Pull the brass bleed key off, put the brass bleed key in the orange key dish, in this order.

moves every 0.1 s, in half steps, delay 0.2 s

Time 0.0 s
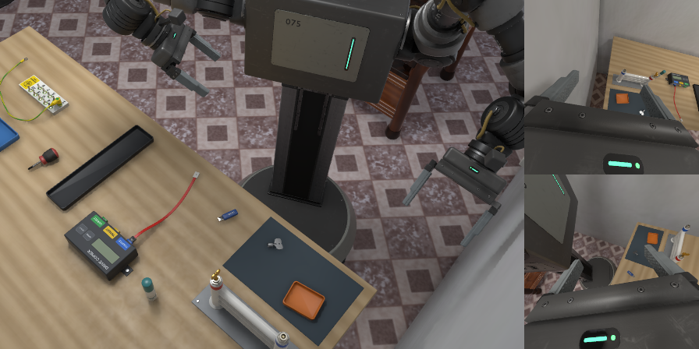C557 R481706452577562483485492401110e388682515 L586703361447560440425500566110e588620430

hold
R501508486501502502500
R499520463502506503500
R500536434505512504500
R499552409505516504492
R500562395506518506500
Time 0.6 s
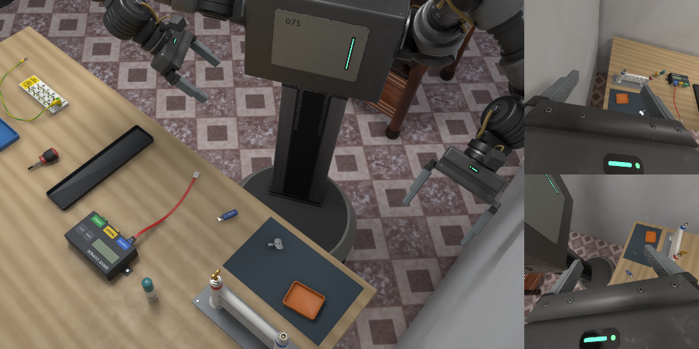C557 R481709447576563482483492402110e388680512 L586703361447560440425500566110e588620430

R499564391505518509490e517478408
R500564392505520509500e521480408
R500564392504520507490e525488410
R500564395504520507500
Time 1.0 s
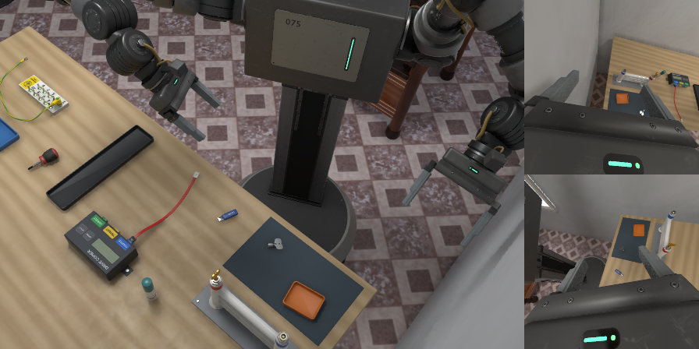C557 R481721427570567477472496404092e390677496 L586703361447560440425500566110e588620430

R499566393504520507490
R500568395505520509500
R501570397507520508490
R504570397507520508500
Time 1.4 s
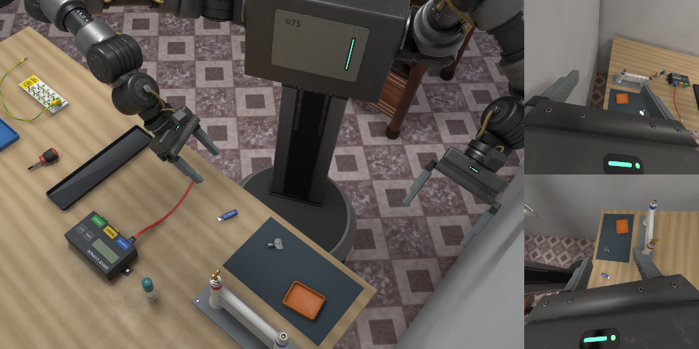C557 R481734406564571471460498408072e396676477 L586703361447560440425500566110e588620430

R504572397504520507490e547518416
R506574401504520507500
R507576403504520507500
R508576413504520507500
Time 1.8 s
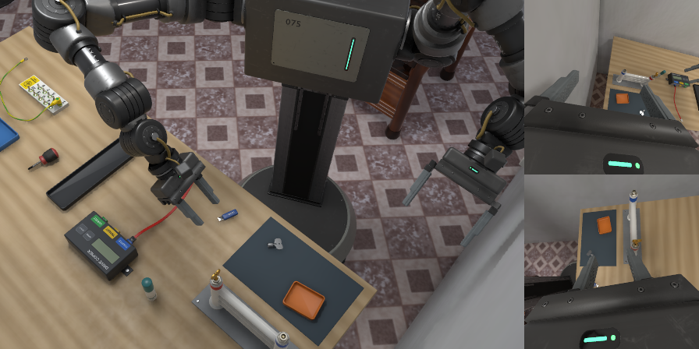C557 R481748385556575466449500414052e404679460 L586703361447560440425500566110e588620430

R509572427504518507500
R510562447503514505500
R510548466500510504497
R507530484499506503497
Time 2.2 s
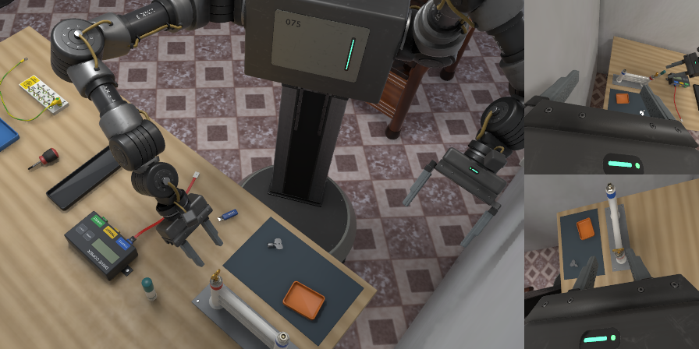C557 R483763369549579463439501421052e414686445 L586703361447560440425500566110e588620430

R503514493501504502497
hold
hold
hold
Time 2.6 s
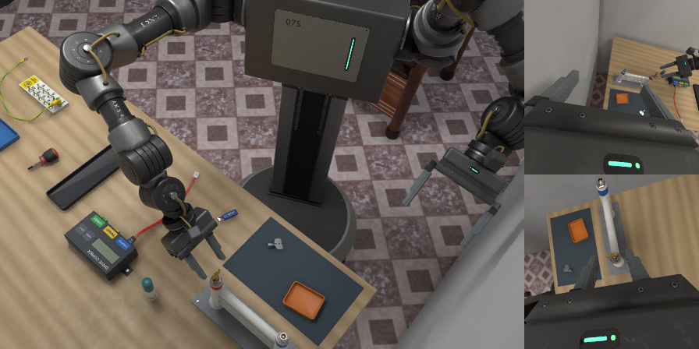C557 R484768366546580462436500423049e419690441 L586703361447560440425500566110e588620430

hold
R507518496500500500495
R514536492498502501492
R515540491
R511530491
R506518494
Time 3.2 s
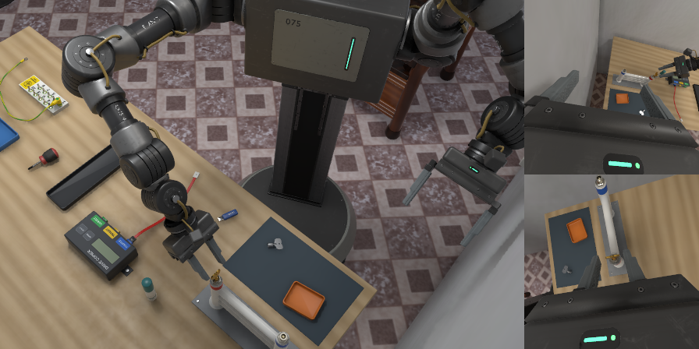C557 R485772365545580462435500424041e420692439 L586703361447560440425500566110e588620430

hold
hold
R500500500
R500500500500500500460
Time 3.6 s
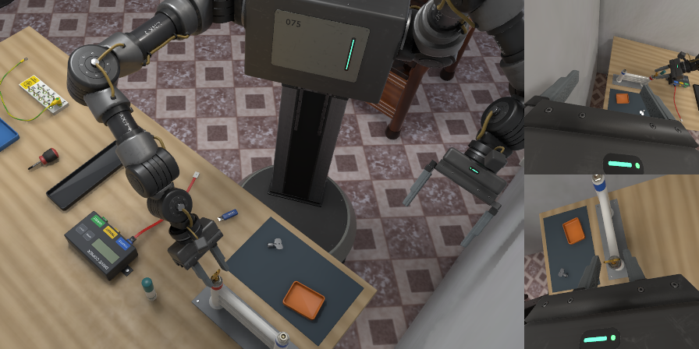C557 R487776364545580461435500424041e422695437 L586703361447560440425500566110e588620430

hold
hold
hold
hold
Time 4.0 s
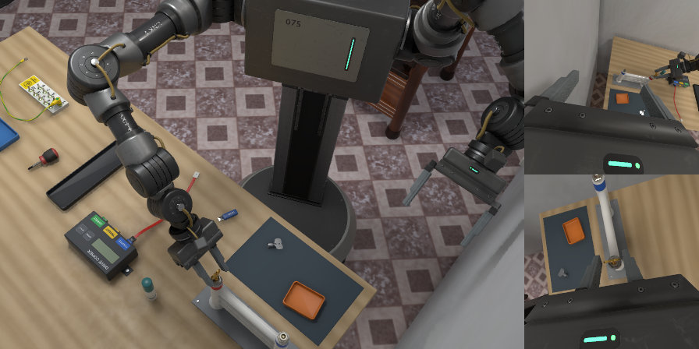C557 R487776364545580461435500424030e422695437 L586703361447560440425500566110e588620430

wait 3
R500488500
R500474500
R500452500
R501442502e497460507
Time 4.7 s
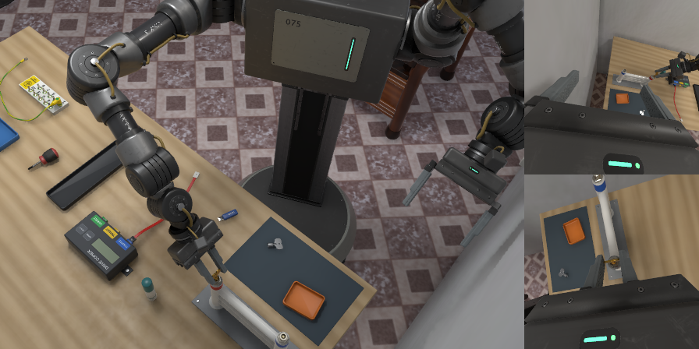C557 R487775364545580461435500424027e422695438 L586703361447560440425500566110e588620430

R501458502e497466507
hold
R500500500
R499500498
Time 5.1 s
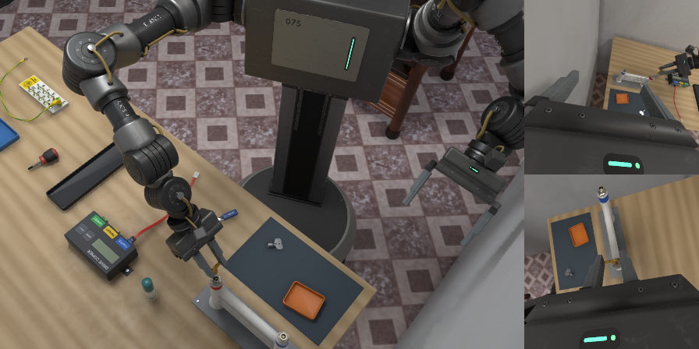C557 R487766364545580461435499424027e421689439 L586703361447560440425500566110e588620430

hold
hold
R523500503503500501500
R549504503504502502500
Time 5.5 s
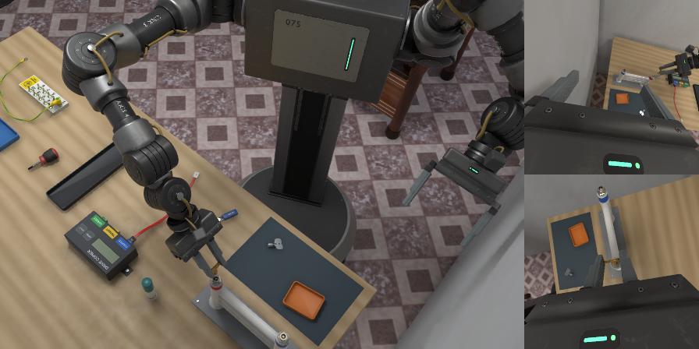C557 R487766364545580461435500424027e421688439 L586703361447560440425500566110e588620430

R576512503506504506500
R593522503508508509500
R600530503509508511500
R601538505509508511500
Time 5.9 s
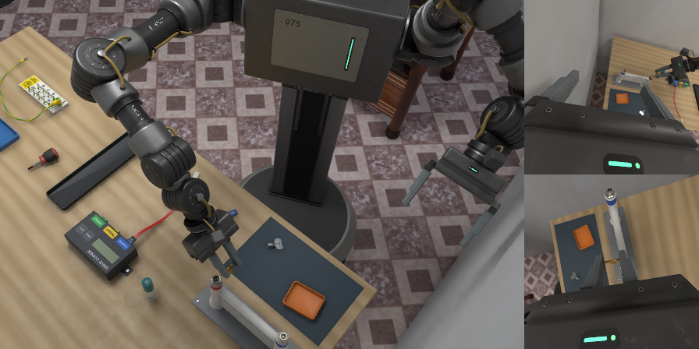C557 R497768364543582463434500425027e427688434 L585703361447560440425500566110e588620430

R595546506508506509500
R589554505510506508500
R585562505510508508500
R580568505508508509500
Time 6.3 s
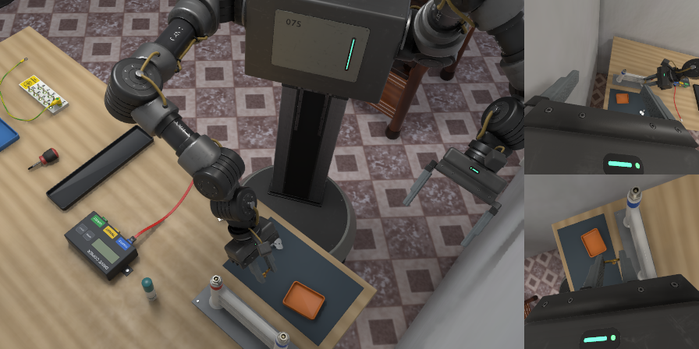C557 R517776365535587466430501429027e445691424 L586703361447560440425500566110e588620430

R573576505508508509500e600542477
R566580505508506509500
R553578503507506508500
R540574504507506508500
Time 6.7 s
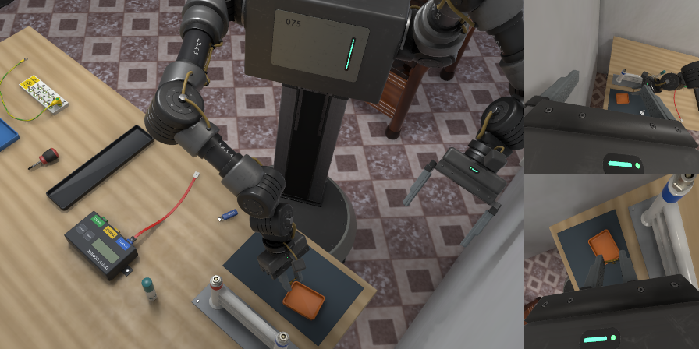C557 R532790365528591471426501433027e464699418 L586703361447560440425500566110e588620430

R523558503
R515542502502504503500
R505522501501502502500
hold
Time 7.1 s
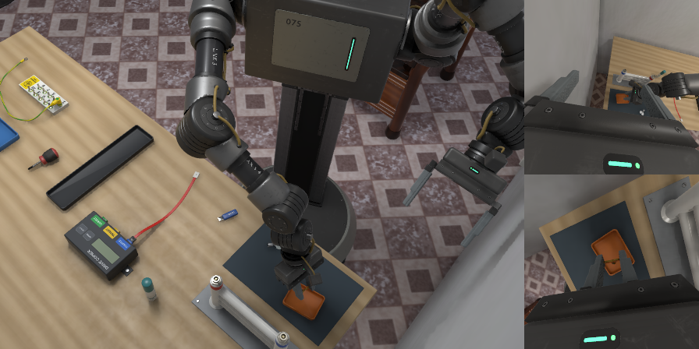C557 R540804366523594474424500435027e479709417 L586703361447560440425500566110e588620430

hold
hold
R498514501
R498528501
R499532503
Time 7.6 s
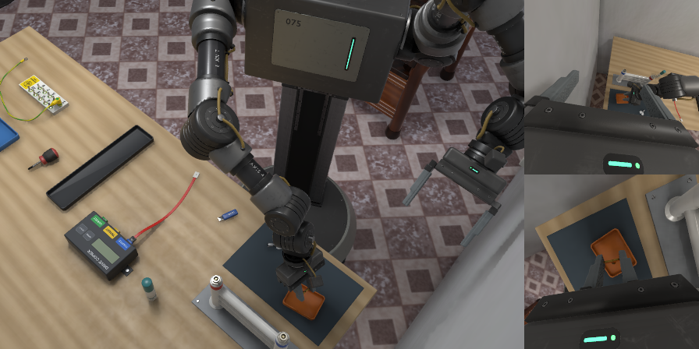C557 R540806366522594474424500435027e481711417 L586703361447560440425500566110e588620430

R500522500
R500512500
hold
hold
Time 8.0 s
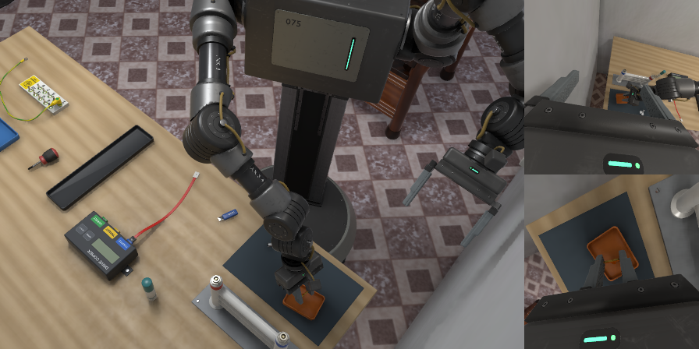C557 R540811366522594474424500435027e482715418 L586703361447560440425500566110e588620430

R500498500500500500515
hold
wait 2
R501496502500500500514
R499480503
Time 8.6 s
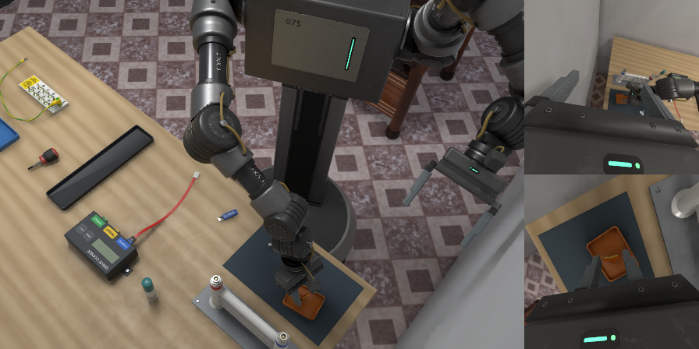C557 R540811366522594474424500435042e483715418 L586703361447560440425500566110e588620430

R498456504500500500512
R496432505
R495420508
R496426509
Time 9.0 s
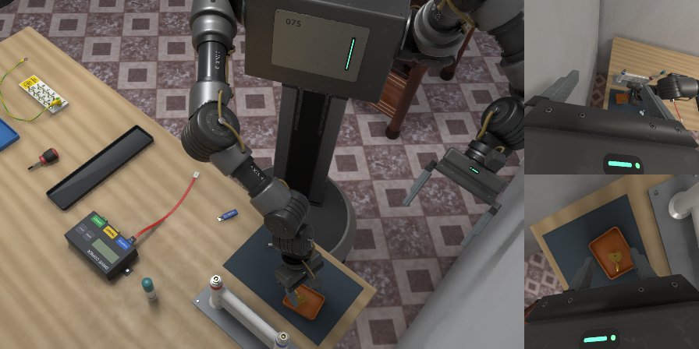C557 R540807367522594474424500435067e481712417 L586703361447560440425500566110e588620430

R496440509
R497466507
hold
hold
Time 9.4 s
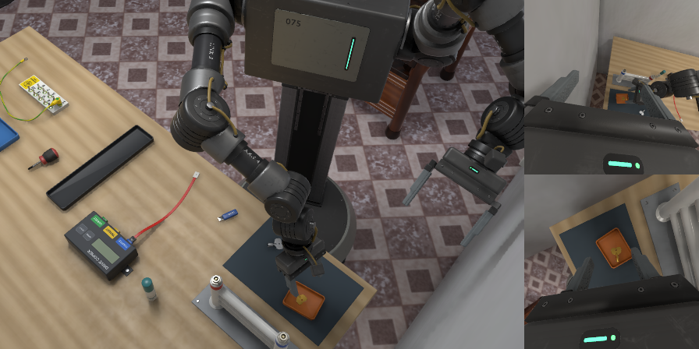C557 R539793368522594474424500435067e477702416 L586703361447560440425500566110e588620430

hold
hold
hold
hold
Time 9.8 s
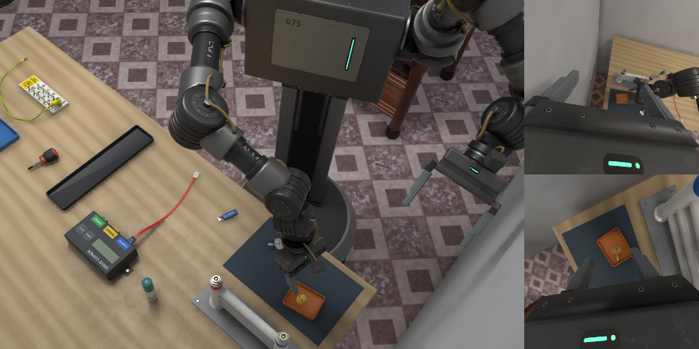C557 R539791368522594474424500435067e476700416 L586703361447560440425500566110e588620430

hold
hold
hold
hold
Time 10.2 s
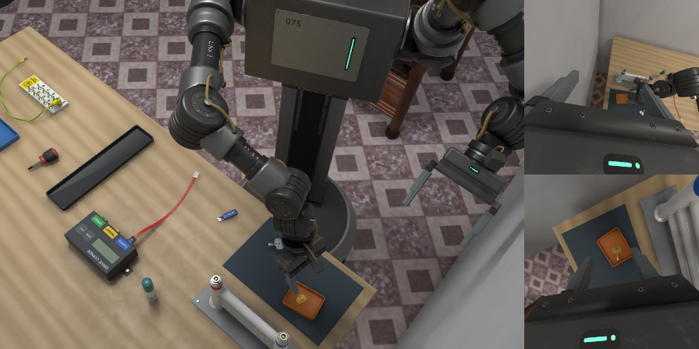C557 R539791368522594474424500435067e476701416 L586703361447560440425500566110e588620430

done
